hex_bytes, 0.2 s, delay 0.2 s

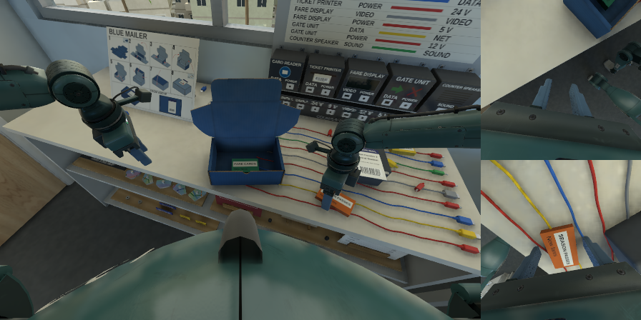R 265 486 278, 14 98 -12, 62 1 79, 81. L -249 365 326, 13 98 13, 49 5 -87, 36. Base. Head 0 50. Camera 1256, 0 77 64, 100 0 0

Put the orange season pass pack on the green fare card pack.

8028018078008008008D9800800800800800800AC8800800800800800
